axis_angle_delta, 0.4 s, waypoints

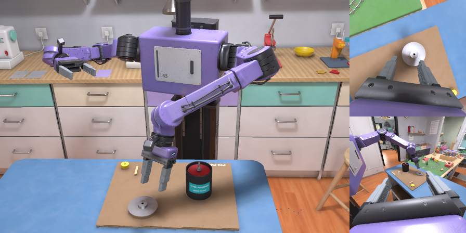R 322 -320 294, 39 91 -12, 91 -37 18, 94. L 625 98 101, 36 -10 -93, -26 -97 0, 57. Camera 1386 466 773, -82 -32 -47, -35 94 -3

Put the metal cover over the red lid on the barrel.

right position: 0.0 0.0 0.0; rotation: 0.60 -0.28 -0.75 0.1
left position: 2.7 -3.0 -2.3; rotation: -0.22 -0.91 -0.36 5.7; gripper: 5.7
